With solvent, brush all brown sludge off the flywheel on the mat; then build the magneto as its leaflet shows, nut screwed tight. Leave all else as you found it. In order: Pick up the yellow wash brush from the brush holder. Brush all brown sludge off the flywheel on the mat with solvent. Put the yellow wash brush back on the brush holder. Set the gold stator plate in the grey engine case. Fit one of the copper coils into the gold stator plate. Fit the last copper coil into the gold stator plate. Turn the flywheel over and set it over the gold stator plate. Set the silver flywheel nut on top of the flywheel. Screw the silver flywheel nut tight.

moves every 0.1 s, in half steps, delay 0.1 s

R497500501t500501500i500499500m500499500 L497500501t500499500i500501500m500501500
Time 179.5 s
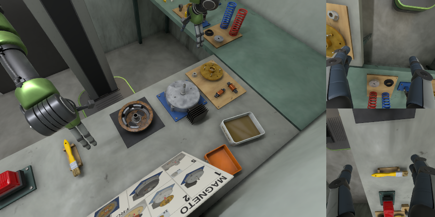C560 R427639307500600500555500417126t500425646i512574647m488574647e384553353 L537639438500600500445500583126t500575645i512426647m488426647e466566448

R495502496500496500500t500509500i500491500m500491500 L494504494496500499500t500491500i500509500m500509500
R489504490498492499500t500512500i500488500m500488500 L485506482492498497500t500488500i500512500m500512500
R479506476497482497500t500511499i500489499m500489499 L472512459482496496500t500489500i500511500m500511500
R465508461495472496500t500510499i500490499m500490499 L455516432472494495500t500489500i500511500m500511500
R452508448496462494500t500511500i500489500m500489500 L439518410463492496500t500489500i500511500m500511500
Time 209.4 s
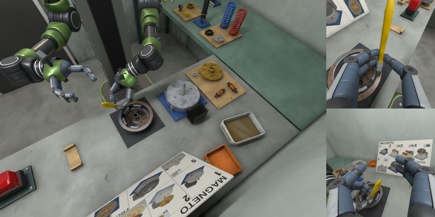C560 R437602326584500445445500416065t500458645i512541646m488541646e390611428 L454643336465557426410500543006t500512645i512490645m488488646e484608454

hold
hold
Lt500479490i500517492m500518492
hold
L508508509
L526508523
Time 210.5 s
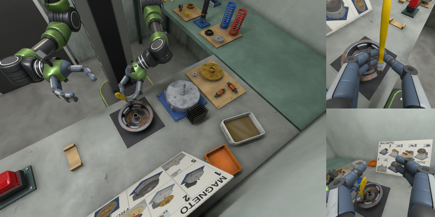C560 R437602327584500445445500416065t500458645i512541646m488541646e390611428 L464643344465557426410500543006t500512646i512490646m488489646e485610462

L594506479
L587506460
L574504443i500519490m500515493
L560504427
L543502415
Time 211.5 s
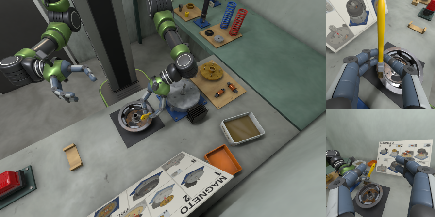C560 R437602326583500445445500417065t500458645i512541646m488541646e390611428 L486643322465558426410500543006t500512645i512489646m488490645e495601438

L427502442
L417502457
L408502478
L405502495
L406502517
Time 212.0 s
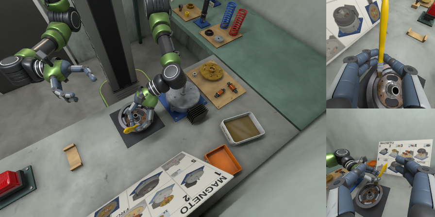C560 R437602326583500445445500417065t500458645i512541646m488541646e390611428 L473643311465558426410500543006t500512645i512489646m488489645e492596428

L412502536
L422504556
L433504573
L448506586
L466504594t500478489i500517492
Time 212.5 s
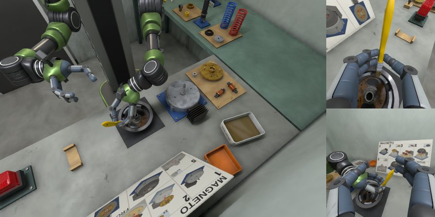C560 R437602326584500445445500416065t500458645i512541646m488541646e390611428 L456643316465557426410501543006t500512645i512490645m488488645e485601436

L488506599
L509506600
L529506596
L549506588
L566506575
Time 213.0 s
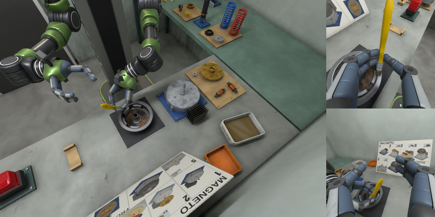C560 R437602326584500445445500416065t500458645i512541646m488541646e390611428 L454643334465557426410501543006t500512645i512490645m488488645e484608454

L577504560
L588504540
L594504521
L595504500
L593504481
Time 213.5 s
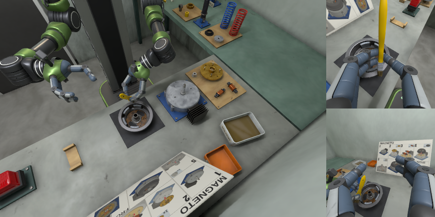C560 R437602326584500445445500416065t500458645i512541646m488541646e390611428 L468643344465557426410500543006t500512645i512489646m488489645e486610462

L587504462i500519491m500515494
L578502444
L562502428
L544502418
L522502410
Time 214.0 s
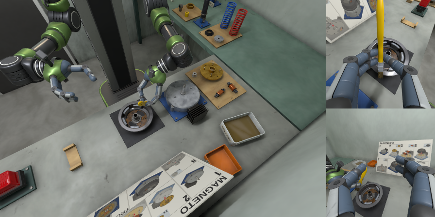C560 R437602326584500445445500416065t500458645i512541646m488541646e390611428 L484643337465557426410500543006t500512645i512488646m488489645e491607452

L504500413
L494496437
L486492466
L473486493498502499500
L458484507498506499500
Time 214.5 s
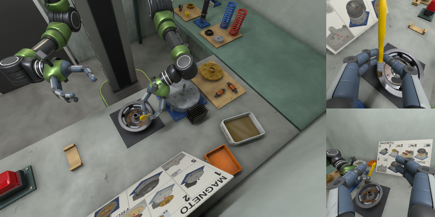C560 R437602326583500445445500417065t500458645i512541646m488541646e390611428 L486643322465558426410500543006t500511645i512489646m488489646e495601438

L451486513
L456492513500506500500
L470496509500504500500
hold
hold
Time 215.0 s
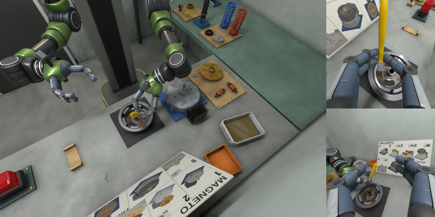C560 R437602326584500445445500416065t500458645i512541646m488541646e390611428 L478640323463557427411500546006t500511645i512489646m488489646e493602439

hold
hold
L502510501500502500500
L504520501
L504540499
L502554501500502500500
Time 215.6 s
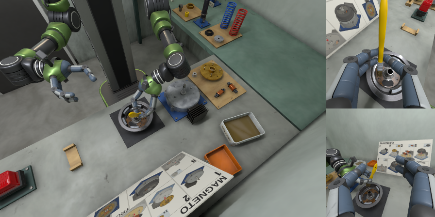C560 R437602326584500445445500416065t500458645i512541646m488541646e390611428 L477641324462557428412500547006t500511645i512489646m488489646e493602439

L502556501
L499550502
L499538502
L501526504
L502516518500494500500
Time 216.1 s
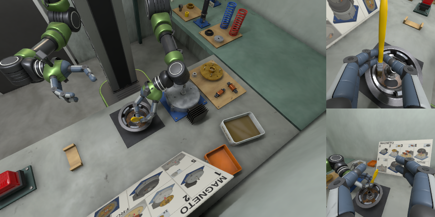C560 R437602326584500445445500416065t500458645i512541646m488541646e390611428 L478651323461557428412500548006t500511645i512489646m488489646e493601437

L502506532500488500500
L497506546
L494506544
L497504516
L502506482500502500500
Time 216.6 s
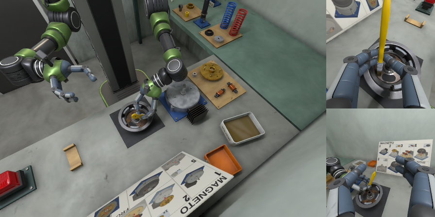C560 R437602326584500445445500416065t500458645i512541646m488541646e390611428 L478652328465557426410500543006t500511645i512489646m488488646e492604444

L498506455500514500500
L487504445500530500500
L471502448500542500500
L461502459500546500500
L462500475500536500500
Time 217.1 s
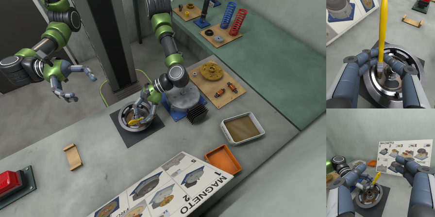C560 R437602326583500445445500417065t500458645i512541646m488541646e390611428 L476653322457557430415500553006t500512645i512489646m488489646e494598432

L474500489500520500500
L501500504500494500500
L528502516500472500500i500519490m500514494
L539502534500458500500
L540502551500452500500
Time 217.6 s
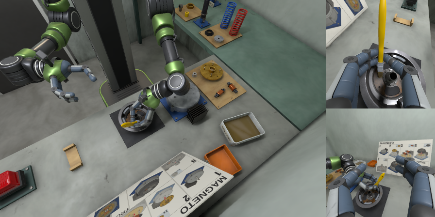C560 R437602326584500445445500416065t500458645i512541646m488541646e390611428 L473652319450558436421500562006t500512645i512489646m488489646e496592424

L523504565500462500500
L506504563
L502504532
L504504493499498502500
L498504461499514502500
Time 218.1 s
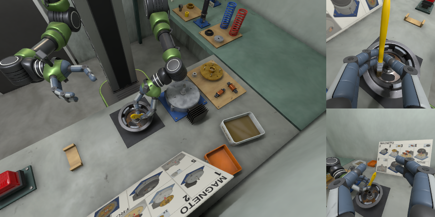C560 R437602326584500445445500416065t500458645i512541646m488541646e390611428 L477652328465558426410501544006t500511645i512489646m488488646e491604444

L491504446500528500500
L473502449500540500500
L461500459500544500500
L461500477500536500500
L473500491500520500500
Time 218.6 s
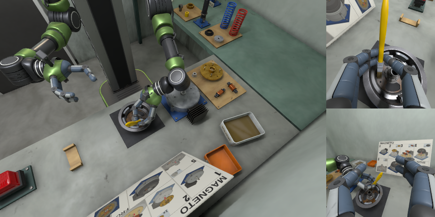C560 R437602326583500445445500417065t500458645i512541646m488541646e390611428 L474653320453558433419500558006t500511645i512489646m488489645e495594427

L501500503500496500500
L528502516500474500500
L539502534500458500500
L540502551498452499500
L523502565499462502500
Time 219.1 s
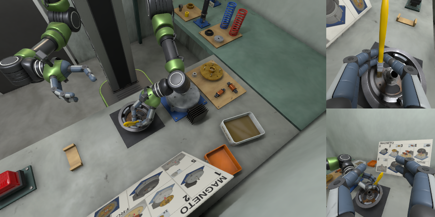C560 R437602326584500445445500416065t500458645i512541646m488541646e390611428 L475652320453558433418500557006t500511645i512489646m488488646e495595428

L506502563
L502502532
L503502492500498500500
L499504460500512500500
L489504446500528500500
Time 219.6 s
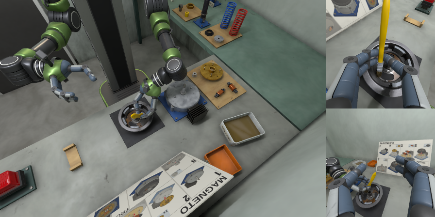C560 R437602326584500445445500416065t500458645i512541646m488541646e390611428 L477652328464558427410500544006t500511645i512489646m488488646e492604443

L472502451500542500500
L460500461500546500500t500478488i500518491m500514495
L461500477500536500500
L470500488
hold
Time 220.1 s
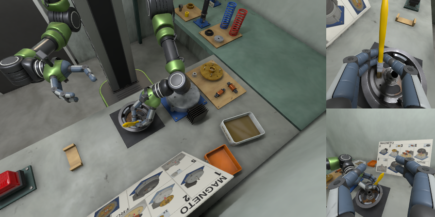C560 R437602326583500445445500417065t500458645i512541646m488541646e390611428 L473653319449558437422500563006t500511645i512489646m488488646e496591423

L491500497
hold
hold
L498502499498500499500
hold
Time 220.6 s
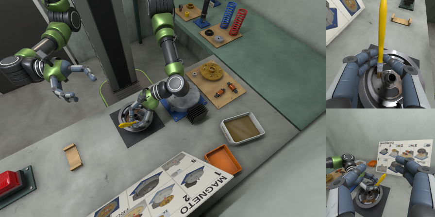C560 R437602326584500445445500416065t500458645i512541646m488541646e390611428 L470652319446558439425500566006t500511645i512489646m488488646e496589420

hold
L515502505500488500500
L530502510500476500500
L541504522500464500500
L542500533498460499500
L530488531497468501500t500479489i500520490m500516493
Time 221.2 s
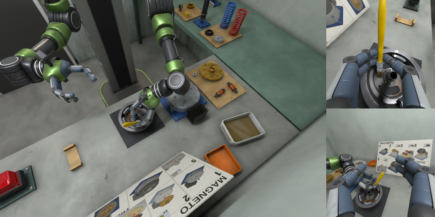C560 R437602326584500445445500416065t500458645i512541646m488541646e390611428 L474652320452558435420500560006t500511645i512488646m488488646e495594425

L517472525
L504448512
L495434509500496500500
L473440516500494500500
L451458528500492500500
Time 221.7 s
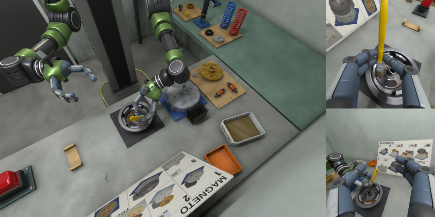C560 R437602326584500445445500416065t500458645i512541646m488541646e390611428 L477646323461557428412500548006t500511645i512488646m488488646e493601438

L428478537500490500500
L418496542500488500500
L429520535
L449544527497492501500
L472558516
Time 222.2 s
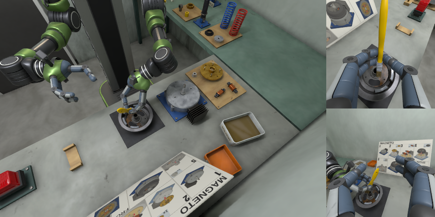C560 R437602326584500445445500416065t500458645i512541646m488541646e390611428 L465641329466558426409500542006t500511645i512488646m488488646e487606448

L489562509
L496550505
L501536504
L511520512500504500500
L523510520500506500500
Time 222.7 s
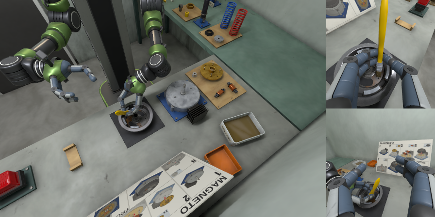C560 R437602326584500445445500416065t500458645i512541646m488541646e390611428 L462651331467557425408500540006t500511645i512488646m488488646e486607450

L533504526
L535504522
L510504508
L482504492
L465504473501494498500
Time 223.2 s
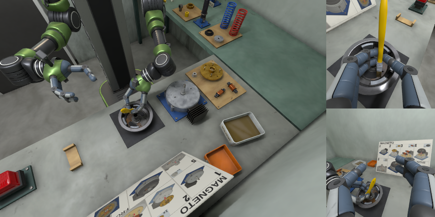C560 R437602326584500445445500416065t500458645i512541646m488541646e390611428 L467652334465557426410500543006t500511645i512488646m488488646e487607452

L462502458500486500500
L477502448500478500500
L491502446500476500500
L504502457500482500500
hold
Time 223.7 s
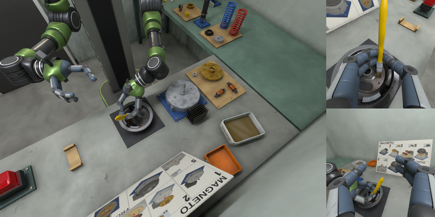C560 R437602326584500445445500416065t500458645i512541646m488541646e390611428 L462653327472558423406500534005t500511645i512488646m488488646e485606448

L501500504500502500500
L495502534500514500500
L501502555500522500500
L515504562500524500500t500480490m500517493
L532502555
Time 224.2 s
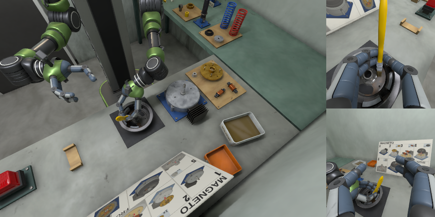C560 R437602326584500445445500416065t500458645i512541646m488541646e390611428 L462652327471558424406500535005t500511645i512489646m488488646e485606448

L541504541500510500500
L519504519
L491504497
L468504477500494500500
L463502460500486500500
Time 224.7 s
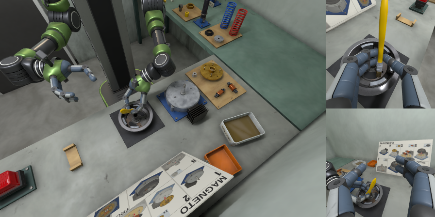C560 R437602326584500445445500416065t500458645i512541646m488541646e390611428 L466652334465557426409500542005t500511645i512489646m488488646e487607452

L477502450500480500500
L491502446500478500500
L504502457500482500500
hold
L501500504497502501500
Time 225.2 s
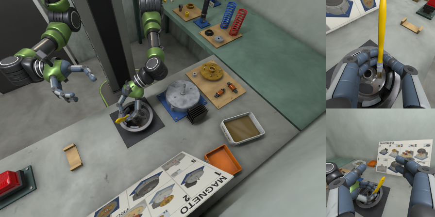C560 R437602326584500445445500416065t500458645i512541646m488541646e390611428 L462653325474558423405500532005t500511645i512488646m488488646e485606447

L495502534498514499500
L501502553498522499500
L511504561500524500500
L514502547500518500500
L511504529
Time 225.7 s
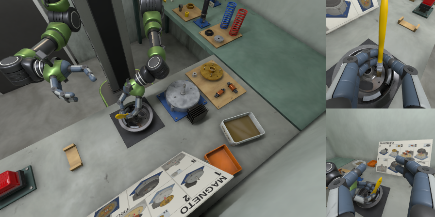C560 R437602326584500445445500416065t500458645i512541646m488541646e390611428 L462652329469557424408500538006t500511645i512489645m488488647e486606449

hold
hold
Li500519491m500518491
hold
L503504503
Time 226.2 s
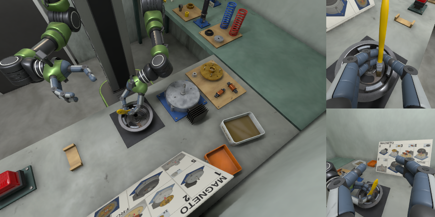C560 R437602326584500445445500416065t500458645i512541646m488541646e390611428 L463652333465557426410500543006t500511645i512489645m488488647e486607451

L518504510
L530504517
L516504510
L489502494
L467502474500494500500
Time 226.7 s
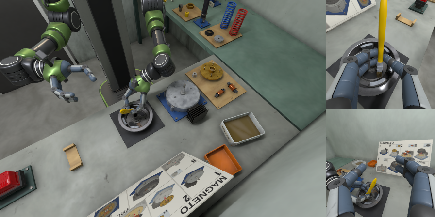C560 R437602326584500445445500416065t500458645i512541646m488541646e390611428 L466652334465557426409500543005t500511645i512489646m488488646e487607452

L463502460500486500500
L475502449500480500500
L492502449500478500500
L504502457500482500500
hold
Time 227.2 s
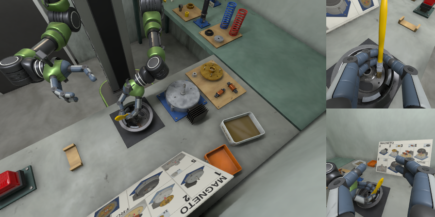C560 R437602326584500445445500416065t500458645i512541646m488541646e390611428 L462653327472558424406500535005t500511645i512489646m488488646e485606448

L500500500498500499500
L494502525498508499500
L496500543498516499500
L501500549499518502500
L504492537500516500500
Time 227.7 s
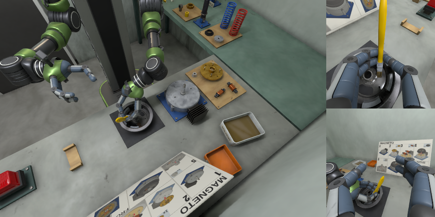C560 R437602326584500445445500416065t500458645i512541646m488541646e390611428 L462652326473558423406500534006t500511645i512489646m488488646e485606448

L503478522
L503454509498504499500
L505432504497500501500
L515414501490496505500
L526408498483494507500
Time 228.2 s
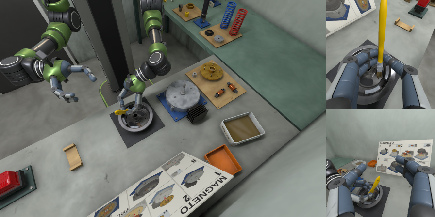C560 R437602326584500445445500416065t500458645i512541646m488541646e390611428 L462647331467557425408500540006t500511645i512489646m488488646e486607451

L544420500472488509500
L559438499465484511500
L574458500459482514500
L578470499458480513500
L581476498458480513500
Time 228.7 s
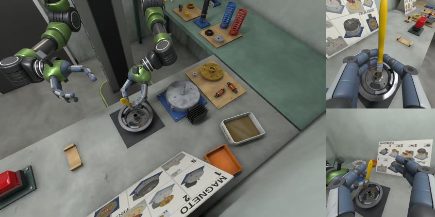C560 R437602326584500445445500416065t500458645i512541646m488541646e390611428 L471632330470541414406501533006t500511645i512489646m488488646e487609457

L577480498460480512500
L564482498467484510500
L546488501477488507500
L527494501486492504500
L514498503
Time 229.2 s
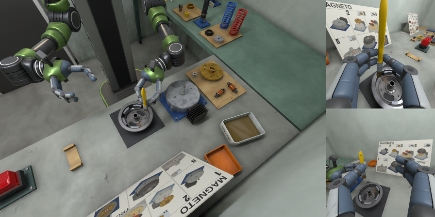C560 R437602326584500445445500416065t500458645i512541646m488541646e390611428 L485627329479517404402500522006t500511645i512489646m488488646e488609461

hold
hold
hold
hold
L494506498503506499500
L489512494508514496500
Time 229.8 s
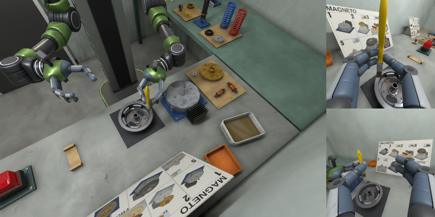C560 R437602326584500445445500416065t500458645i512541646m488541646e390611428 L487626329480514403402500520006t500511645i512489646m488488646e488610462

L483522488515524492500
L480528485520532490500
L477532482523538489500
L477534482523540489500
L474534483523540489500
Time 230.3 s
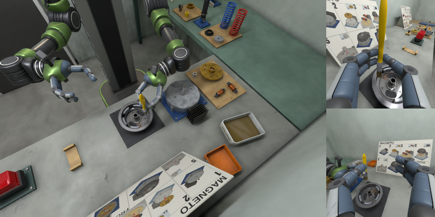C560 R437602326583500445445500417065t500458645i512541646m488541646e390611428 L483631327465525410407502537006t500511645i512489646m488488646e491607453

L474536483523540487500
L472536482525540487500
L475536481523540487500
L480546485520534490500
L485558489515524492500
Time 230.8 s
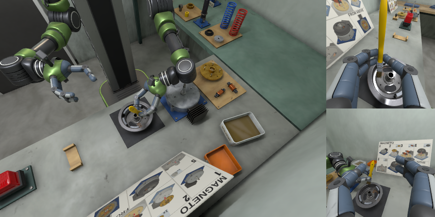C560 R437602326583500445445500417065t500458645i512541646m488541646e390611428 L477639323445541427420502561006t500511645i512489646m488488646e496600436

L491568497510514495500
L494568500
L497556503
L497540501
L491522497
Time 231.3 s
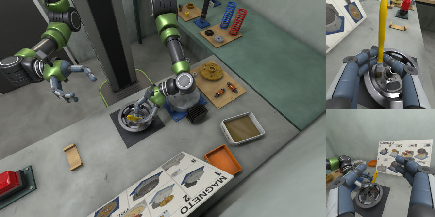C560 R437602326583500445445500417065t500458645i512541646m488541646e390611428 L476650322441547435426500567006t500511645i512489646m488488646e499592424

L482512492
L474504489
L474502489
L489502496
L505502504
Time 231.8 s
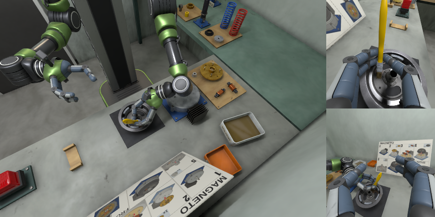C560 R437602326584500445445500416065t500458645i512541646m488541646e390611428 L472652320441547435426500567006t500511645i512489646m488488646e498589421

L519502513
L522502516
L512504508
L496504499
L482504492
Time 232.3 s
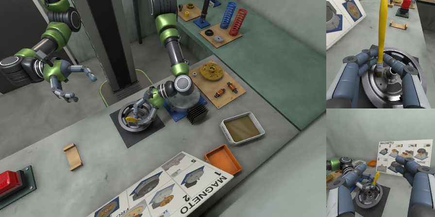C560 R437602326584500445445500416065t500458645i512541646m488541646e390611428 L474652322441547435426500567006t500511645i512489646m488488646e499590422

L476504490
L489502496
L505502504
L519502513
L524502516
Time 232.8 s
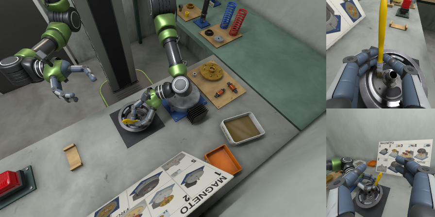C560 R437602326584500445445500416065t500458645i512541646m488541646e390611428 L473652320441547435426500567006t500511645i512489646m488488646e498589420

L511504510
L496504499
L482504492
L476502490t500481491
L489502496
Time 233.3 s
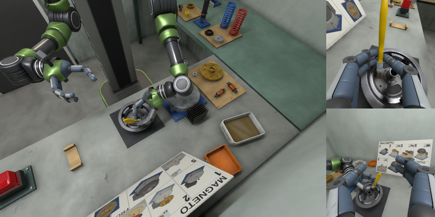C560 R437602326584500445445500416065t500458645i512541646m488541646e390611428 L473652321441547435426500567006t500511645i512489646m488488646e499589421

L504502506
L519502513
L524500516
L521494513
L514480509
